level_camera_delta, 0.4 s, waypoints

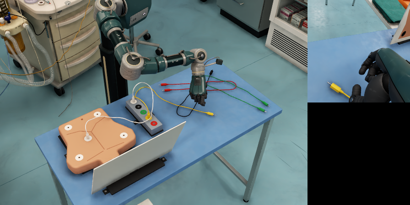R 232 1248 1307, 26 97 0, -24 6 -97, 12, tips 17 28 107, 17 66 108, 6 43 74, -10 41 66, -21 39 60. Base. Camera 1340, -1 69 72, 100 1 0

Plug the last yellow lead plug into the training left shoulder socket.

R530563510497518489501t500500500i500500500m500500500r500500500l500500500 B500500500
